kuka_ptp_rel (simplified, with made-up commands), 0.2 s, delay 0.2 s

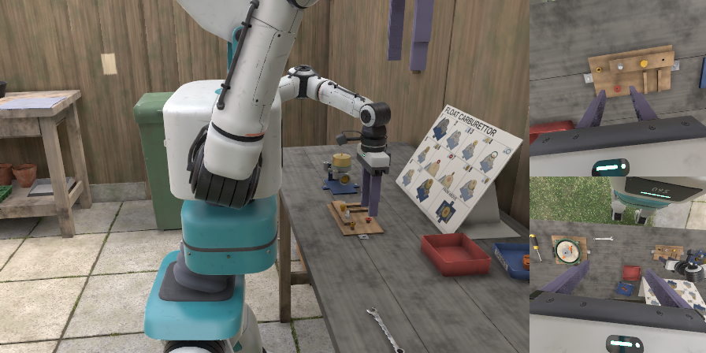R joints 163 9 -128 65 -20 110 -137, 361 -94 1342, 0 0 -100, 0 100 0, 128. L joints 98 57 -104 117 90 -82 65, 400 248 904, 0 0 -100, -9 100 0, 54. Torso joints 364. Base. Camera 107 -919 1437, 1 94 -35, 100 -2 -2

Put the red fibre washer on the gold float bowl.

L: PTP_REL {A1 -0.04, A2 -0.10, A3 -0.02, A4 0.01, A5 -0.07, A6 0.01, A7 0.27}
L: GRIP(47.9)
